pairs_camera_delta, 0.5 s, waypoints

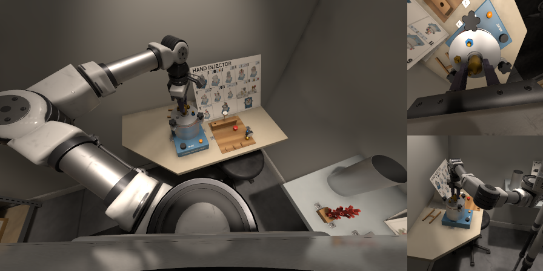R -88 -127 590, 0 58 81, -14 81 -58, 33. Base. Head -1 55. Camera 624, 0 -57 -82

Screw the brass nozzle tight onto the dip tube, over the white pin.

position x=+0 y=+0 z=+0 grip=-33 | base forward=+0 left=+0 turn_left=+0.0 | head pan=-0.1 tilt=+0.0
